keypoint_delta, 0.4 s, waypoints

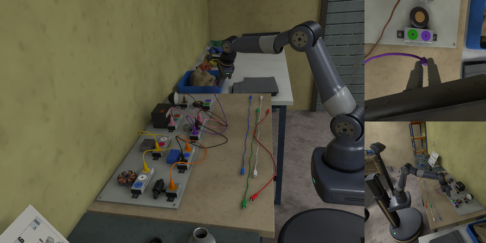R 132 546 1412, -24 92 31, -9 -34 93, 12. Base. Camera 684, -5 46 88, 99 11 0

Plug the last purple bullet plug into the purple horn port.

R491524531443477503460492481 B500500500
